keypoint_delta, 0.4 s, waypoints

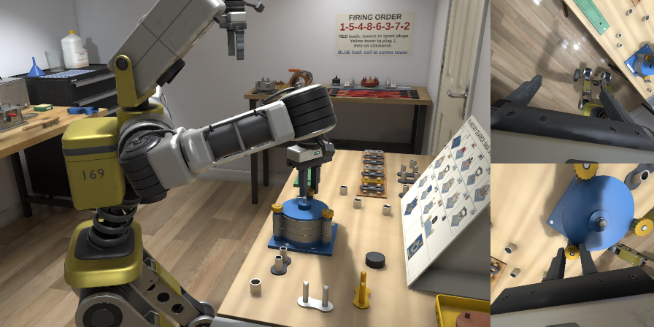R 150 444 992, 0 100 0, -83 0 -56, 26. L -33 137 1342, 0 100 0, 24 0 -97, 110. Base. Camera 1366, -1 35 94, 100 3 0

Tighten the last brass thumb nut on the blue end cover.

R500500500512500509488500491 B500500500
